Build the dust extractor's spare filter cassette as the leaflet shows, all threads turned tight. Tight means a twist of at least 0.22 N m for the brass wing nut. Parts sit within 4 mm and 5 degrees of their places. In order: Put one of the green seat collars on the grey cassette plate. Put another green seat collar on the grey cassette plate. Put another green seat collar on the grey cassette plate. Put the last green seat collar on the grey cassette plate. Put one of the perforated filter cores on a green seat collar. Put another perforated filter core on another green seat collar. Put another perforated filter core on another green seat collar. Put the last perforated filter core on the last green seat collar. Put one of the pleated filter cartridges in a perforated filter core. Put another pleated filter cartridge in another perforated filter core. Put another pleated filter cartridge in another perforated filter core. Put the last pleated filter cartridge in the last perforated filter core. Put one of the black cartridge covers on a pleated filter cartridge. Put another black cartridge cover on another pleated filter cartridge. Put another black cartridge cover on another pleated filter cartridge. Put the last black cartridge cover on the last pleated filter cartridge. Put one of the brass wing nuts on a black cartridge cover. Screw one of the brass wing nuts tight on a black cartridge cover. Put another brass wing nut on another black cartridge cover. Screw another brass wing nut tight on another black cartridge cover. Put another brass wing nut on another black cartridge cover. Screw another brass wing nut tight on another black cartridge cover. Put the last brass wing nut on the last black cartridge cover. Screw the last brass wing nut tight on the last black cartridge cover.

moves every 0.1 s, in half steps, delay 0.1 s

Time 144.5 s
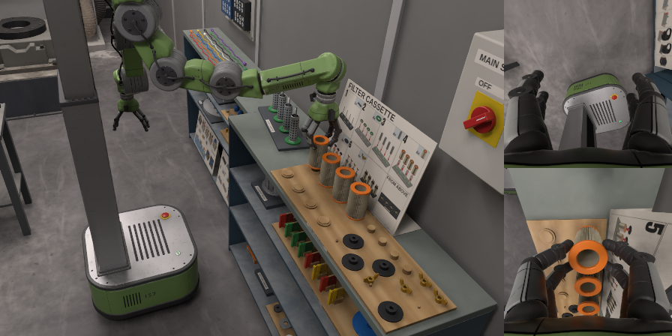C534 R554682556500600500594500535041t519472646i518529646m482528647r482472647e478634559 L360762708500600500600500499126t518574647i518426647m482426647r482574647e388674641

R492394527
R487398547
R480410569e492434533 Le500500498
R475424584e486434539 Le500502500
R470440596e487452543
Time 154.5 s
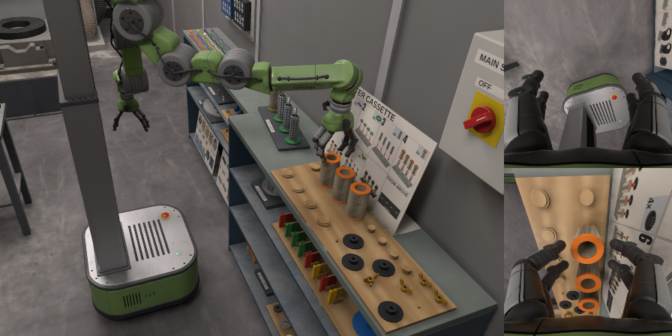C534 R561686536500600500594500535063t518461647i518540647m482540646r482460647e485624549 L360762708500600500600500499126t518574647i518426647m482426647r482574647e388674641

R496530500t500501500i500499500m500499500r500501500
R498516498t500499500
R498506500
hold
Ri500501500m500501500
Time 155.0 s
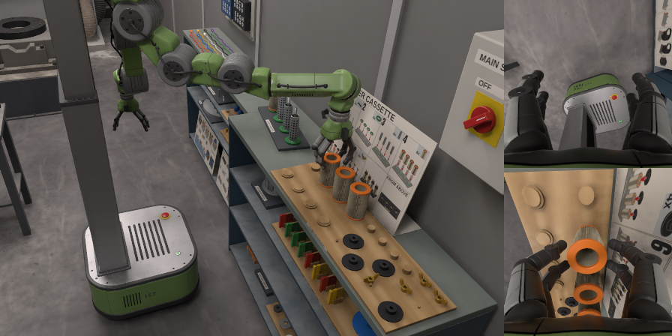C534 R561691536500600500594500535061t518461646i518538647m482538646r482462647e485626549 L360762708500600500600500499126t518574647i518426647m482426647r482574647e388674641

hold
hold
hold
R496498502
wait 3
Rt500505500i500494500m500494500r500506500
Rt500511500i500489500m500489500r500511500
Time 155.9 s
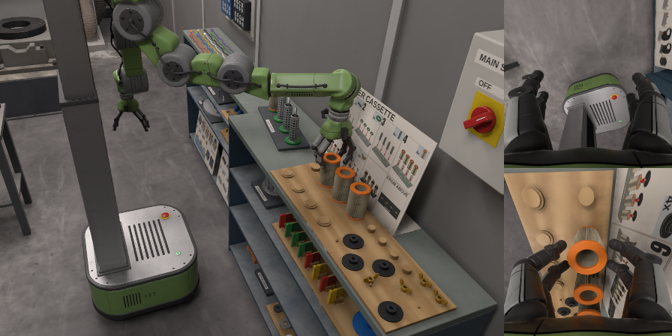C534 R561691537500600500594500535059t518462646i518538647m482538646r482462647e485626549 L360762708500600500600500499126t518574647i518426647m482426647r482574647e388674641

Rt500512500i500488500m500488500r500512500
Rt500501500i500498500m500498500r500502500
Rt500503499i500493498m500494498r500506498
Rt500508498i500487497m500487497r500513497
Rt500512497i500483495m500483495r500517495
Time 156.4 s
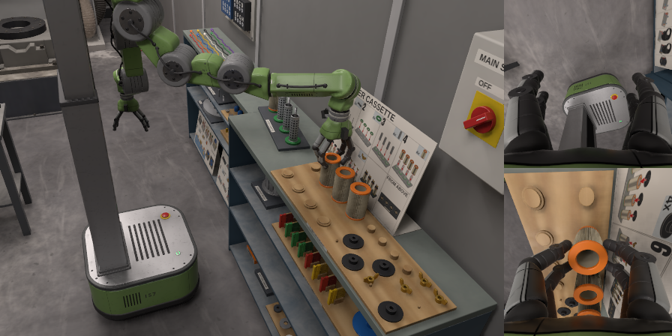C534 R561691537500600500594500535043t518470646i518529646m482529646r482471646e485626549 L360762708500600500600500499126t518574647i518426647m482426647r482574647e388674641

Ri500484496m500485496
R498486500i500485496
R498466500
R496440504
R495414508
R490404525
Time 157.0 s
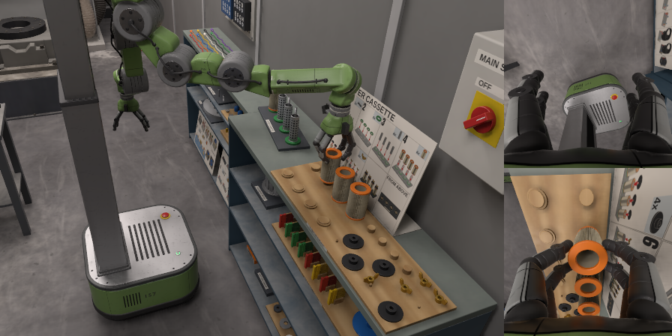C534 R561683537500600500594500535041t519471646i518528646m482528646r482471646e484622550 L360762708500600500600500499126t518574647i518426647m482426647r482574647e388674641

R483406549
R477418574
R471432588e479470543 Le500502500
R468444596e479476545
R466454602e477480548 Le500500500
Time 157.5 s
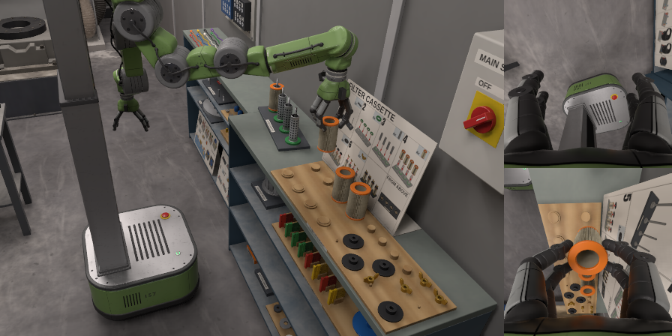C534 R556662553501600500594499535041t519471646i518528646m482528646r482472646e479615558 L360762708500600500600500499126t518574647i518426647m482426647r482574647e388674641

R467460604e481484547
R467468604e481486547 Le500502500
R467470606e483488547
R465474608e485488547
R467474606500500500500e485486547 Le500498500
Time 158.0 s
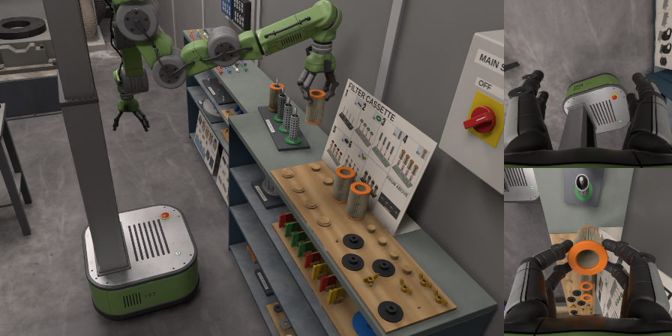C534 R548653579501600500594500535041t519471646i518528646m482528646r482472646e474612570 L360762708500600500600500499126t518574647i518426647m482426647r482574647e388674641

R467478604e487490547
R465482606e491492547
R465482606e493492549
R465484606e495490548
R465486606e495492550
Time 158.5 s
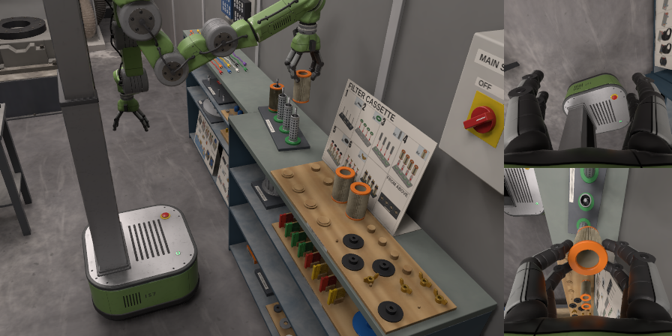C534 R540648607501600499594500535041t519471646i518528646m482528646r482472646e471610583 L360762708500600500600500499126t518574647i518426647m482426647r482574647e388674641

R465488604e497494550
R467492604e497496552
R468500598e497498550
R471510584e497506544
R480516559e500516532 Le498496500
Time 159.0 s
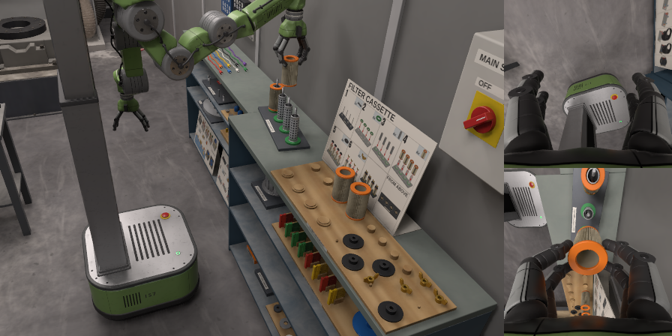C534 R531647635500600499594500535041t519471646i518528646m482528646r482472646e470609596 L360762708500600500600500499126t518574647i518426647m482426647r482574647e388675641

R488518531
R495514510
hold
hold
hold
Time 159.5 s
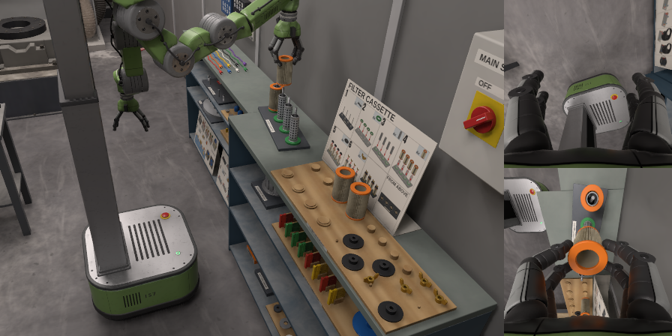C534 R529651641500600499594500535041t519471646i518528646m482528646r482472646e469612599 L360762708500600500600500499126t518574647i518426647m482426647r482574647e388674641

R498498498
hold
hold
R500500496
hold
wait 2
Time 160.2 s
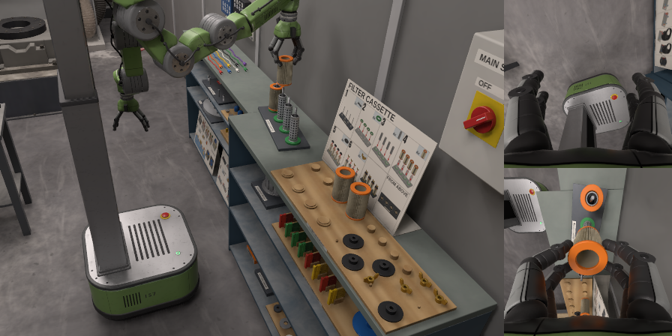C534 R530651641501600500594500535041t519471646i518528646m482528646r482472646e469612598 L360762708500600500600500499126t518574647i518426647m482426647r482574647e388674641

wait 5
R498516496
R498534496502500502500
R498550498e500530494
R498550498502502502500e498526494
R498542498
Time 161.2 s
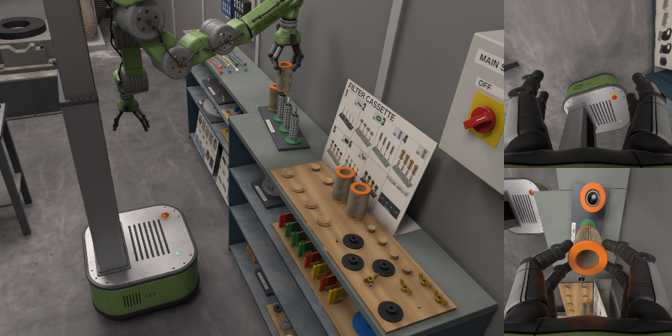C534 R529660641499600500594501535041t519471646i518528646m482528646r482472646e469617598 L360762708500600500600500499126t518574647i518426647m482426647r482574647e388674641

R498528498
R498524498
R498534498
R498556498
R498576498
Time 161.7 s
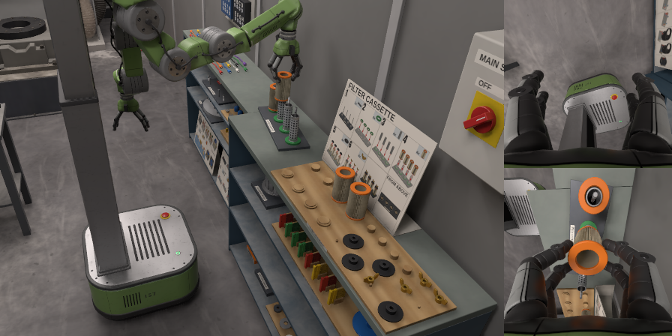C534 R529670641499600501594501535041t519471646i518528646m482528646r482472646e469624597 L360762708500600500600500499126t518574647i518426647m482426647r482574647e388674641

R498584496
R500576498
R500554498
R498532498
R498514498
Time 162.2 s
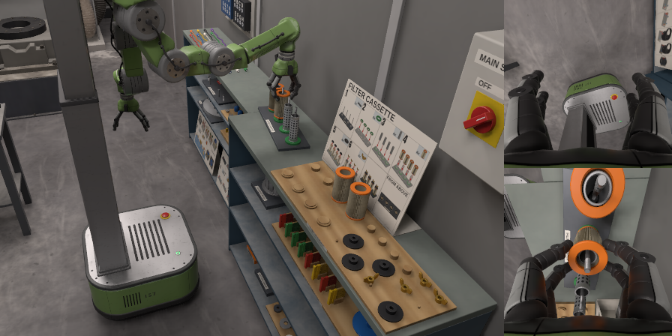C534 R529686641499600501594501534041t519471646i518528646m482528646r482472646e468633597 L360762708500600500600500499126t518574647i518426647m482426647r482574647e388674641

hold
hold
hold
R498500496t500508498i501489497m501489498r501512497
Rt500503499i500496499m500496499r500504499
R498502498t500499500i500501500m500501500r500499500
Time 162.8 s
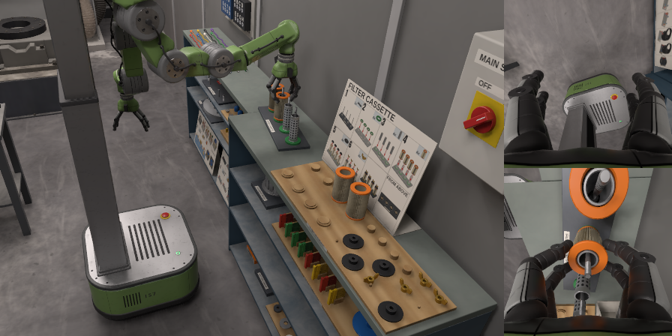C534 R529688641499600501594501535042t519471646i518529646m482529646r482471646e467635596 L360762708500600500600500499126t518574647i518426647m482426647r482574647e388674641

Rt500499500i500501500m500501500r500499500
Rt500498500i500502500m500502500r500498500
R500496498t500498500i500502500m500502500r500498500
R500480498t500494500i500506500m500506500r500494500
R500460496t500489500i500511500m500512500r500489500
R499450488t500488500i500512500m500513500r500488500
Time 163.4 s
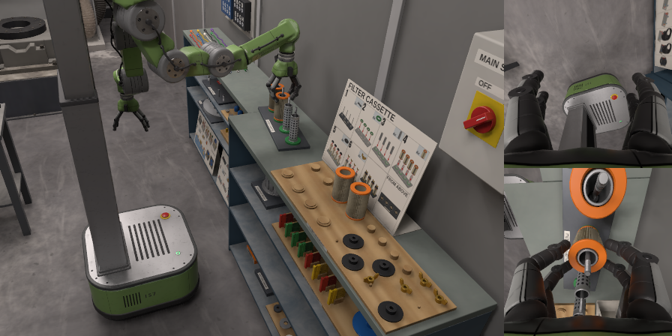C534 R530685641499600501594500534052t519465646i518534646m482533646r482466646e467634596 L360762708500600500600500499126t518574647i518426647m482426647r482574647e388674641

R502448476
R511456449m500505500r500495500
R521466421
R524478400i500501501
R525482396
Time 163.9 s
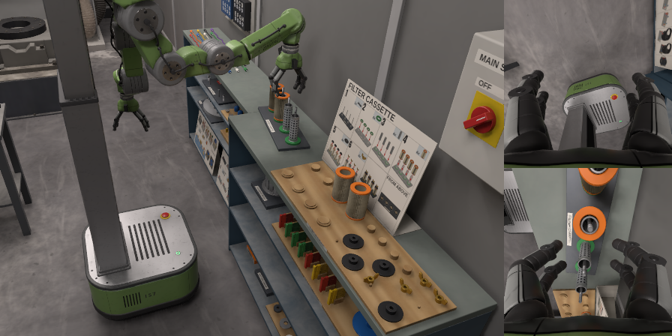C534 R533674626500600501594500535073t519455646i518544646m482545646r482455646e468630589 L360762708500600500600500499126t518574647i518426647m482426647r482574647e388674641

R525486394
R527488392498498500500e505486454 Le500502500
R525490394e507486453
R525490394e509488455
R525490394e509488457 Le500498502
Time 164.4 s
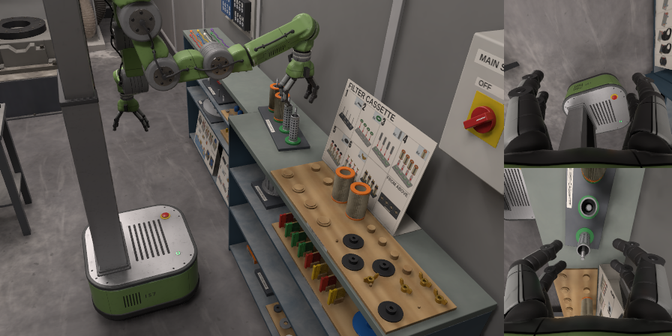C534 R539672602499600501593500535073t519455646i518545647m482545646r482455646e469628579 L360762708500600500600500499126t518574647i518426647m482426647r482574647e388674641

R525492394e513490457
R525492394498500498500e515490459
R527494392e515488457
R525498394
R523502396
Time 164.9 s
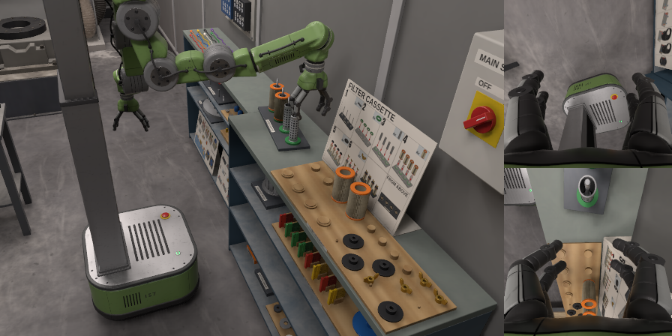C534 R547670574500600501593500535073t519455646i518545647m482545646r482455646e472626567 L360762708500600500600500499126t518574647i518426647m482426647r482574647e388674641

R525508394
R524516400
R519530417
R514538439498500498500
R508534467
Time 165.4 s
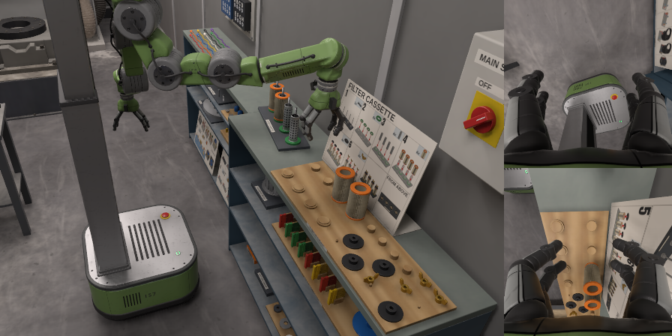C534 R553676548499600501593500535073t519455646i518545647m482545646r482455646e478626555 L360762708500600500600500499126t518574647i518426647m482426647r482574647e387674641

R501524488
hold
hold
R498498500
hold
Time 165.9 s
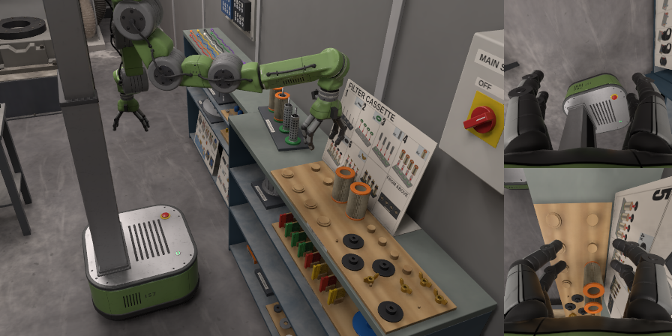C534 R553680547500600500593500536073t519455646i518545647m482545646r482455646e477628555 L360762708500600500600500499126t518574647i518426647m482426647r482574647e388674641

B500499500
B501492500
B503478499
B505463499
B506453498
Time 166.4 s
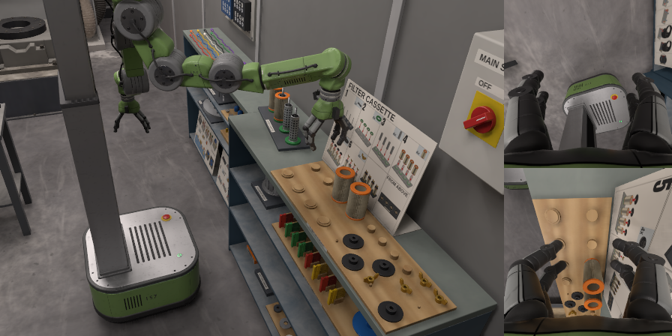C534 R555679543501600499594500535073t519455646i518545647m482545646r482455646e479628551 L362763704501600499600499499126t518574647i518426647m482426647r482574647e389674638

B506449498
B506451498
B505459499
B504472499
hold
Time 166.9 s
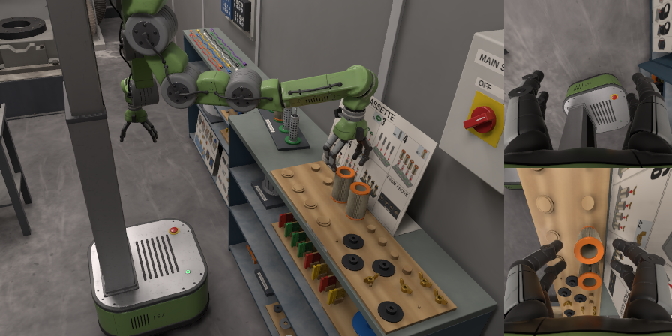C534 R568680517500600501594500535073t519455646i518545647m482545646r482455646e491628527 L376761680500600500600500498126t518574647i518426647m482426647r482574647e402674614

hold
hold
hold
hold
hold
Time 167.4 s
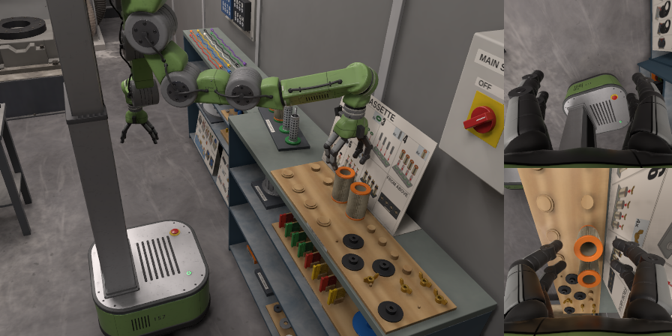C534 R567679518500600500594500535073t519455646i518545647m482545646r482455646e491628527 L375762681500600500600500498126t518574647i518426647m482426647r482574647e402674614

hold
hold
hold
hold
hold
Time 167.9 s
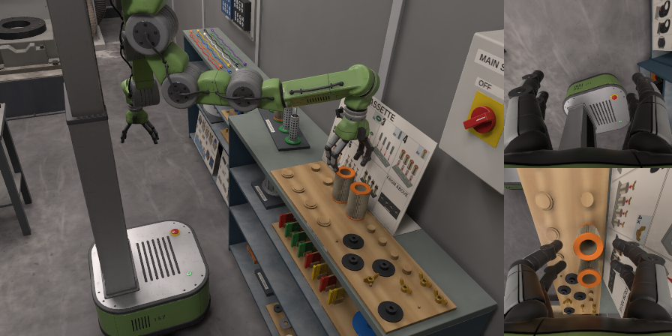C534 R568680518500600500594500535073t519455646i518545647m482545646r482455646e491628526 L375762681500600500600500498126t518574647i518426647m482426647r482574647e402674613

hold
hold
hold
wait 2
R500512498t500506500i500496499m500494500r500505500
R502528496
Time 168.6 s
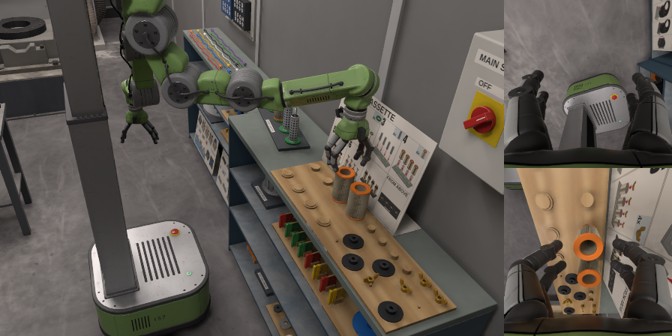C534 R568680518500600500594500535073t519455646i518545647m482545646r482455646e491628526 L375762680500600500600500498126t518574647i518426647m482426647r482574647e402674613

R502540496i500495500
R500542498t500503500i500495500m500495500r500505500
R498536498t500507499i500490499m500490499r500510499
R498524500t500500501i500499500m500500501r500501500
R498510500m500503501
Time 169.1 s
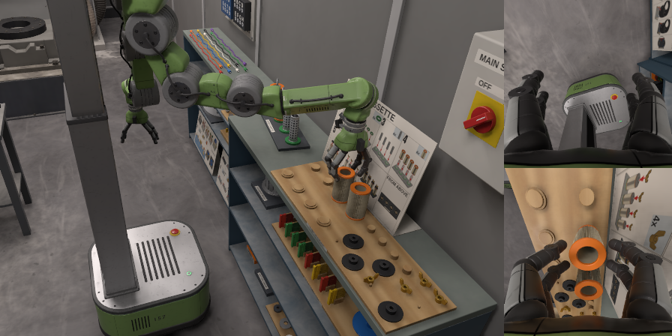C534 R568690517500600500594500535054t519465646i518535646m482534646r482465646e492633526 L375762680500600500600500498126t518574647i518426647m482426647r482574647e402674613

R498502500i500504501
Rm500502500
hold
Rt500503500i500497500m500497500r500503501
Rt500509500i500491500m500491500r500509501
Rt500513499i500488500m500488500r500512500
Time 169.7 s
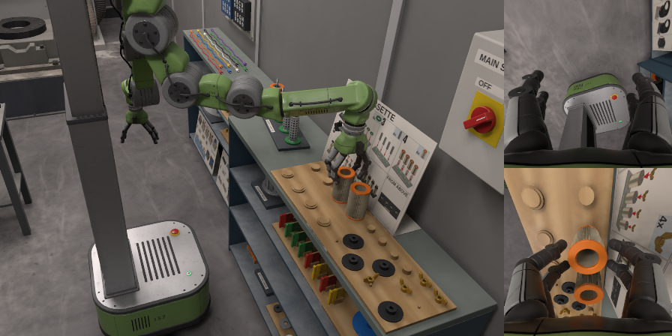C534 R568691517500600500594500535055t519465647i518536647m482536647r482465647e492633526 L375762680500600500600500498126t518574647i518426647m482426647r482574647e402674613

Rt500511500i500488500m500488500r500511500
Rt500504499i500494499m500494499r500506499
Rt500507498i500489497m500490497r500510497
Rt499510497i500485496m500486496r500514496
Rt499508498i500488497m500489497r500511497
R498494500t500509497i500487496m500488496r500513496
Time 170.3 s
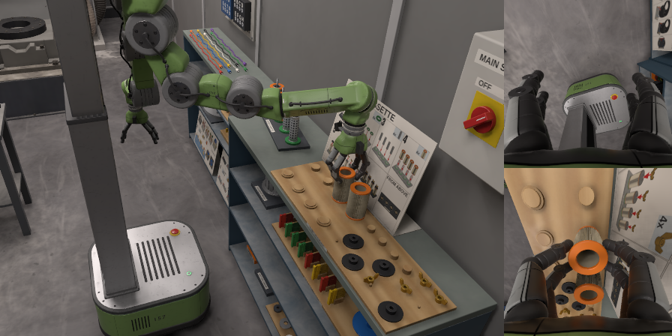C534 R568691517500600500594500535041t519471647i518529647m482529647r482472647e492633526 L375762680500600500600500498126t518574647i518426647m482426647r482574647e402674613

R498478500t500510497i500485496m500486496r500514496
R496458502t500511497i500484496m500485496r500515496
R496436506
R493424514
R485422541
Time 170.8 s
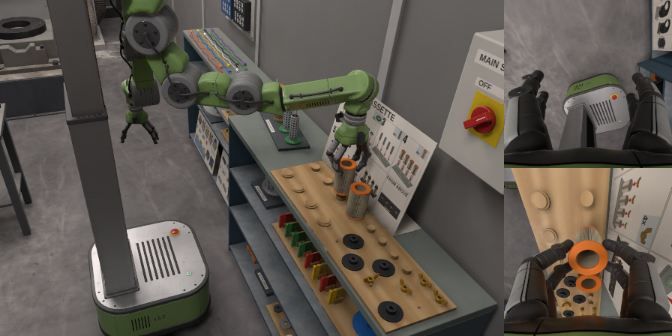C534 R568681518501600500594499535041t519472646i518529646m482528646r482472646e491630526 L375762680500600500600500498126t518574647i518426647m482426647r482574647e402674613

R474432568
R470442588
R466450596e481474541 Le502500500
R464456600
R464460600
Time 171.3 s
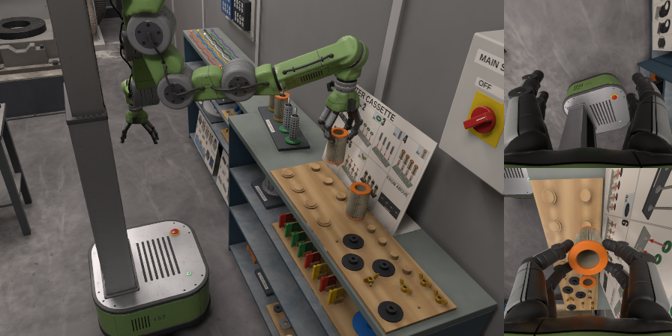C534 R561665540501600500594499535041t519472646i518529646m482528646r482472646e486623536 L375762681500600500600500498126t518574647i518426647m482426647r482574647e402674613

R464464600e481472541 Le502500500
R464468602e483472541
R462468603e483474541 Le500500502
R462468603
R462472601
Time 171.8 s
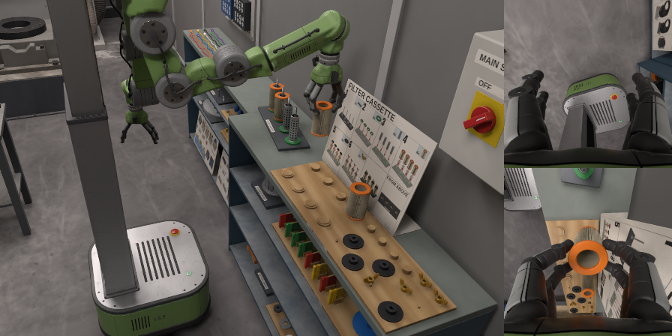C534 R553657564501600499594499535041t519472646i518529646m482528646r482472646e481618545 L375762681500600500600500498126t518574647i518426647m482426647r482574647e402673614

R464472600
R464474600
R464474602
R464476602
R464476602
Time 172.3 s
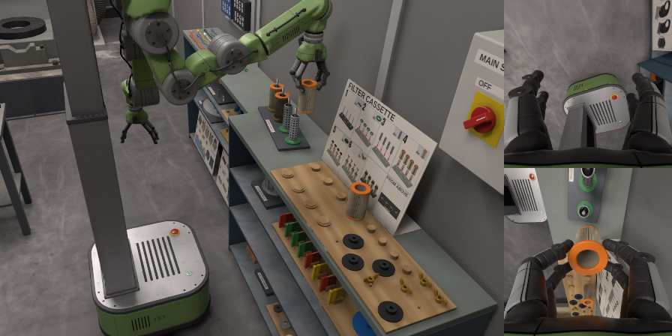C534 R543650593500600499594500535041t519472646i518529646m482528646r482472646e479614559 L375762681500600500600500498126t518574647i518426647m482426647r482574647e402674613

R462480601
R462486599e499484550
R468496588e497488544
R474506572e498496538
R483514545
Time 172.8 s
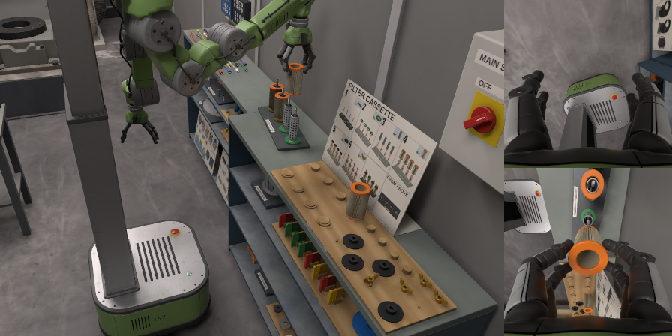C534 R535648617500600499594500535041t519472646i518529646m482528646r482472646e478610572 L375762681500600500600500498126t518574647i518426647m482426647r482574647e402673614

R491516521
R496510504
hold
hold
hold
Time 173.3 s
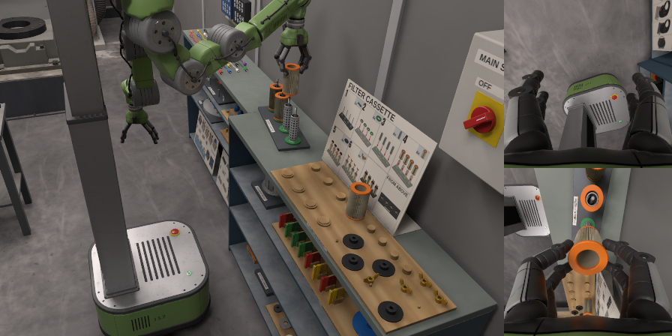C534 R534650620500600500594500535041t519472646i518529646m482528646r482472646e478612573 L375762681500600500600500498126t518574647i518426647m482426647r482574647e402673614

hold
hold
hold
R500498496
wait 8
R498518496
R498536496502498502500
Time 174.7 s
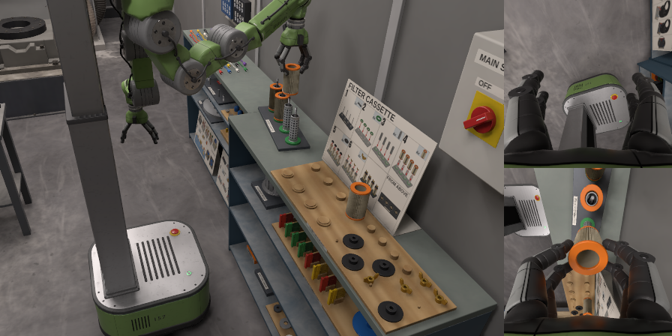C534 R534651620500600500594500535041t519472646i518529646m482528646r482472646e478613573 L375762681500600500600500498126t518574647i518426647m482426647r482574647e402673614

R498552496e500532494
R500552498e498528494
R498542498
R498528498
R498524498
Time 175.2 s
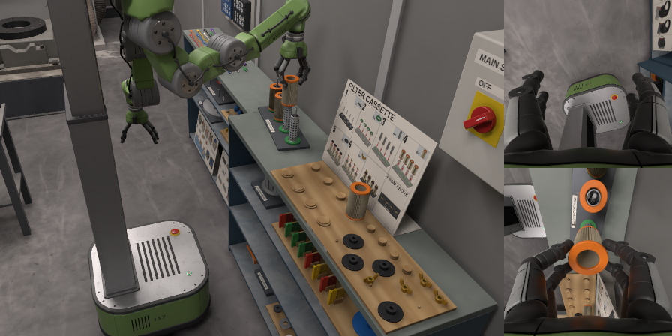C534 R534663620499600500593500536041t519472646i518529646m482528646r482472646e477621572 L375762681500600500600500498126t518574647i518426647m482426647r482574647e402674613

R498532498
R500554496
R500572498
R500584496
R498578498
